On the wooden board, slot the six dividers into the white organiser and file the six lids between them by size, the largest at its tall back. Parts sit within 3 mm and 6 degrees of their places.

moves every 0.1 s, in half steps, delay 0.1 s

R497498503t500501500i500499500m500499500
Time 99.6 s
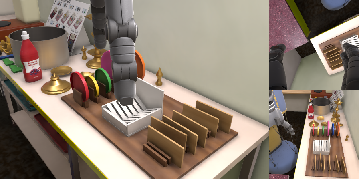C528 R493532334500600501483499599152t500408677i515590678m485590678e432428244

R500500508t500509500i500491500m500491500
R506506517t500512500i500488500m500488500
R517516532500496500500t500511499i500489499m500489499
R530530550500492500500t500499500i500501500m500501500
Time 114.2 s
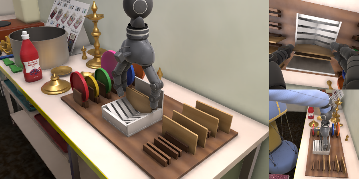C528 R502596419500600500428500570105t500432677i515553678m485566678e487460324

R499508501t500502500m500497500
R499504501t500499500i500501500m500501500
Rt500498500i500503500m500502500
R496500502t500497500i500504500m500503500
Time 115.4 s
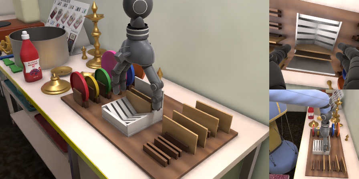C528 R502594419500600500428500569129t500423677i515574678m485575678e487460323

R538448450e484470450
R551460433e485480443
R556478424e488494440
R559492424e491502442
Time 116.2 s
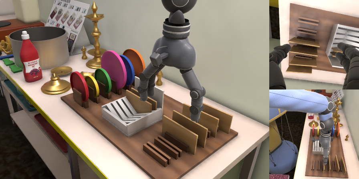C528 R524587391500600500428499569129t500423677i515575678m485575678e482454301

R519520474
R508514488
hold
hold
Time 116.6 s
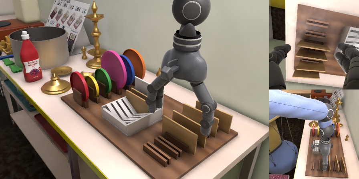C528 R528591385500600500428500569129t500423677i515575678m485575678e482458298

hold
hold
R499506501
R499518501t500501500m500499500
R499530501t500504501i500498501m500496501
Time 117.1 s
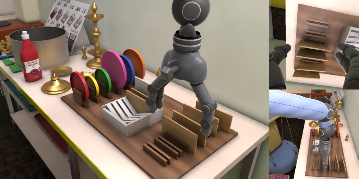C528 R528591385500600500428500569129t500423677i515575678m485575678e482458298

R497534500t500504500i500497500m500496500
R497528500t500511500i500489500m500488500
R497518500m500488500e506512505
Rt500508499i500490499m500495500
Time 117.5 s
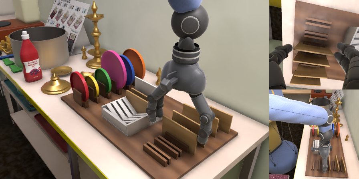C528 R528598385500600500428500569118t500429677i515570679m485569678e484463298

Rt500496500i500502500m500498501
Rt500499501i500502500m500496501
Rt500503502i500500501m500492501
Rt500506501
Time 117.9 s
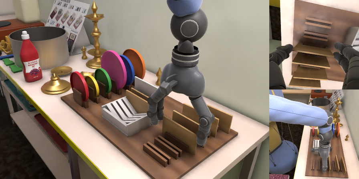C528 R528600385500600500428500569114t500429677i515565678m485566678e484463299

R499488501t500509500i500493500m500490500
R497476503
R496454504m500489500
R493436507t500508500i500498500
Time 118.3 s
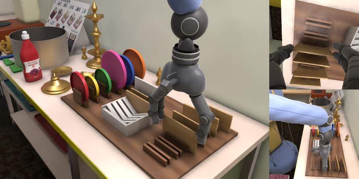C528 R528598385500600500428500569108t500432677i515559679m485566678e484461298

R480424519e486460503
R463424537e486458515
R448436553e493466526
R437454562e498476534
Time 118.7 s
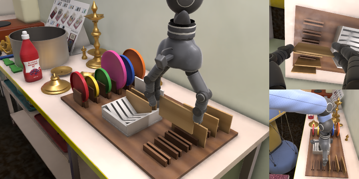C528 R524583389501600501428500569107t500432676i515558679m485566678e481453299

R432472568e503486541
R429488571e507496545
R429502571e512506549
R432514568e515514552
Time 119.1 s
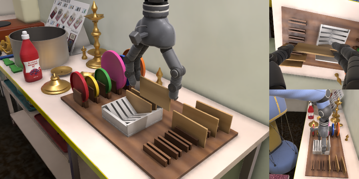C528 R510577403501600500428500570107t500432676i515558679m485566678e480448307

R444530555e517524546
R461538540e517530535
R480534522e513526518
R490524507
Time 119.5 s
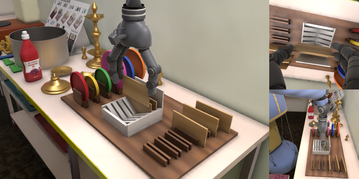C528 R499583415500600500428500570107t500432676i515558679m485566678e483451318

R496510502
hold
hold
R499500501
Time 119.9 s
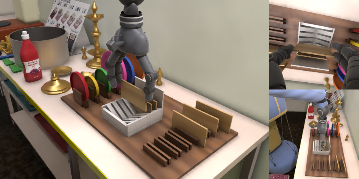C528 R498587416500600500428500569107t500432676i515558679m485566678e485454319

R499506501
R499506501
R499504501
R497504500
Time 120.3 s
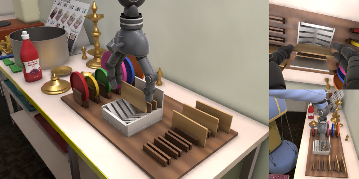C528 R498588416500600500428500569107t500432676i515558679m485566678e485455319

R497504500
R497504500
R499506501
R497514503
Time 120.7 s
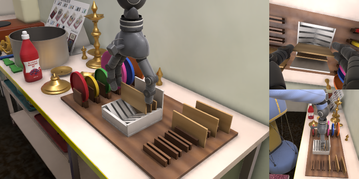C528 R498589416500600500428500569107t500432676i515558679m485566678e485456319

R497520503
R499524501
R499524501
R497520500
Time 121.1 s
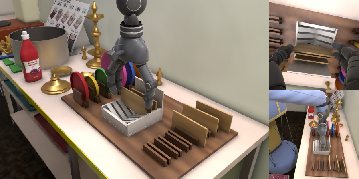C528 R498594416500600500428500569107t500432676i515558679m485566678e487459320

R497512500t500505501m500491501
R499506501t500502500m500497500
R499504501t500499500i500501500m500501500
R499502501t500498500i500503500m500502500
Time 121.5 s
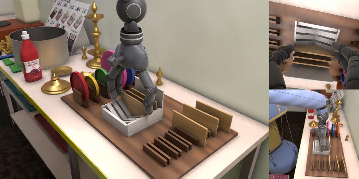C528 R498597416500600500428500569108t500432677i515558679m485566678e487461320

Rt500497500i500504500m500503500
Rt500496500i500505500m500504500
Rt500492500i500514500m500509500
Rt500494500i500513500m500506500
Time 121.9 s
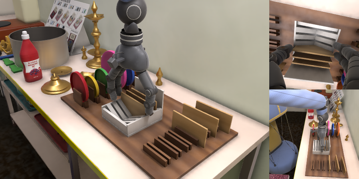C528 R498598416500600500428500569115t500428676i515561679m485570678e488462320

R499494501t500497500m500503500
R499482501i500504499e496488502
R501466496
R509444484
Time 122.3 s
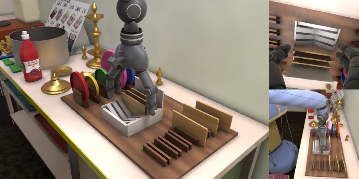C528 R498597416500600500428500569129t500423677i515574679m485575678e487460320

R527434468500502500500
R550436451
R567452439e483476451
R581466439e486484460
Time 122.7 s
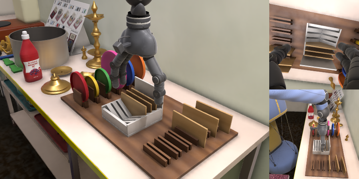C528 R504584409500600501429500570130t500423677i515575678m485575678e484453312

R587484444e493498472
R593502450e502512486
R590518458e510522498
R577536470
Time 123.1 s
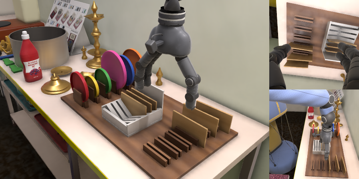C528 R523581396500600501428499570130t500423677i515575678m485575678e482452305

R553544484
R527538492
R507522498
R497510503
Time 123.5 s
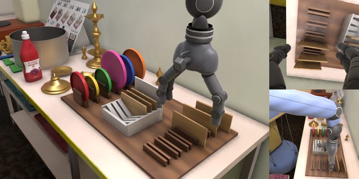C528 R536589391499600500429499570130t500423677i515575678m485575678e484458306

hold
hold
R499496501
R499500501
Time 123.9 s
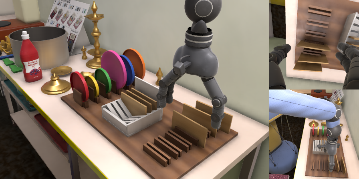C528 R536591391500600500429500570130t500423677i515575678m485575678e485459306

R499508501
R497520503t500503500i500498500m500498500
R497532503t500506501i500496501m500495501
R499536501t500507500i500494500m500494500
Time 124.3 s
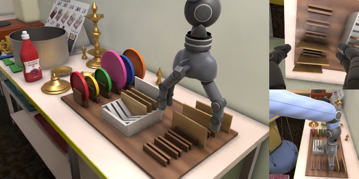C528 R536594392500600500429500570127t500425677i515574678m485574678e485460306

R497528500t500510500i500488500m500488500e506516508
R497514500t500508500i500489500m500489500e505512507
Rt500504500i500495500m500499500e503508503
Rt500496500m500499500
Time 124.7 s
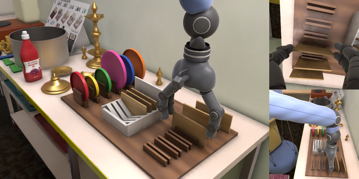C528 R536600392500600500429500570110t500432677i515563678m485567678e486464307

Rt500499501i500499500m500495501
Rt500503501i500496500m500492501
R499494501t500507501i500495500m500492501
R499484501
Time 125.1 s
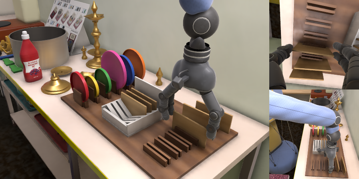C528 R536600392500600500429500570110t500430677i515560678m485566678e486464307

R496468502t500509500i500494500m500489500
R494446503t500509500
R483428509t500509500i500496500m500488500
R463420520e484458499
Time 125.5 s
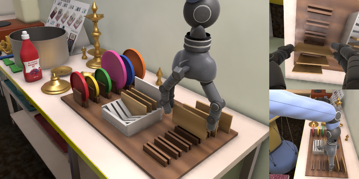C528 R536592392500600500429500570105t500432677i515554678m485566678e485460306

R442426531e483456503
R422446537e488466508
R411464543
R407480547
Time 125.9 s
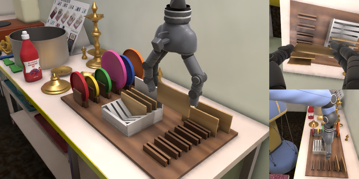C528 R522578398501600500429501570105t500432677i515553678m485566678e481451306

R406494549
R407506547e507504528
R414518543e508508532
R431532534
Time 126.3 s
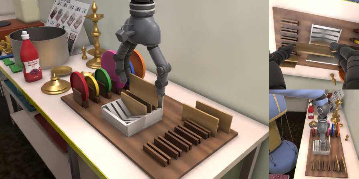C528 R502578408501600500429501570105t500432677i515553678m485566678e481449310

R451538523
R475532512
R490522505
hold
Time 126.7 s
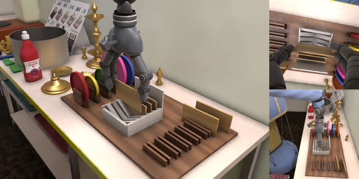C528 R494586413500600500429500570105t500432677i515553678m485566678e484453315

hold
hold
hold
R499502501
R499506501
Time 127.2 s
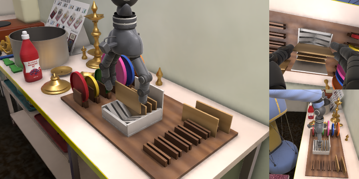C528 R494586413500600500429500570105t500432677i515553678m485566678e484454315

R499506501
R499504501
R499504501
R497504503
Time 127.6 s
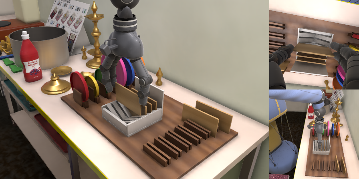C528 R494588413500600500429500570105t500432677i515553678m485566678e485455315

R497504503
R499506501
R497514500
R497520500e505510507
